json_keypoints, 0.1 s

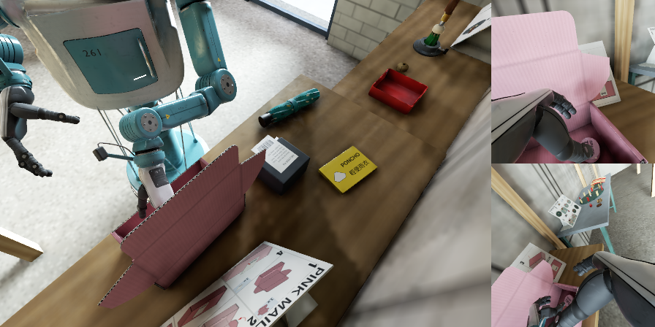R 485 -97 1076, 59 72 -36, 59 -69 -42, 96, tips 15 -12 123, 21 106 124, 4 106 125. L 626 23 909, 34 -40 -85, -86 -51 -10, 62, tips 15 -8 124, 21 -85 125, 4 -85 125. Base. Camera 902 163 1516, -51 15 -85, 30 96 -1
{"right": {"points": [414.4, -183.6, 1119.0, 450.3, -56.7, 1099.7, 519.2, -136.6, 1051.4], "thumb": [15.0, -12.0, 123.1], "index": [21.2, 105.6, 124.3], "middle": [4.0, 106.3, 125.3]}, "left": {"points": [585.5, 71.2, 1011.0, 591.1, 2.1, 904.7, 661.6, 43.9, 913.1], "thumb": [15.3, -7.6, 124.1], "index": [21.0, -84.6, 125.4], "middle": [4.1, -85.4, 125.0]}, "base": [0.0, 0.0, 0.000]}

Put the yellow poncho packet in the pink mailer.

{"right": {"points": [414.5, -183.2, 1119.0, 450.4, -56.4, 1099.6, 519.2, -136.3, 1051.3]}, "left": {"points": [555.2, 107.2, 1027.3, 561.7, 38.3, 921.0, 631.1, 82.0, 928.8], "thumb": [15.1, -8.4, 124.0], "index": [21.0, -84.4, 125.8], "middle": [4.1, -85.6, 124.9]}, "base": [0.1, -0.2, 0.000]}
